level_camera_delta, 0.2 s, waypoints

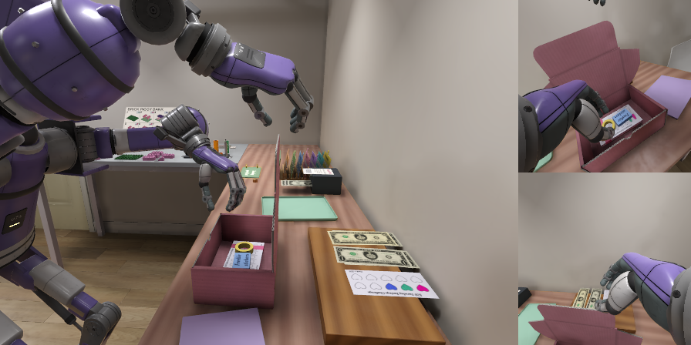R 34 43 457, 26 78 57, 96 -15 -25, 30, tips 15 25 124, 21 69 125, 4 69 125, -12 70 122. L -87 249 575, 3 96 -29, -96 11 26, 29, tips 15 -25 124, 21 -70 125, 4 -69 125, -13 -70 122. Base. Camera 1170, 0 29 96, 100 0 0

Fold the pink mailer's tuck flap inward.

R499499499499500501501t500500500i500500500m500500500r500501500 L499500500500500500501t500500500i500500500m500499500r500499500 B493443565
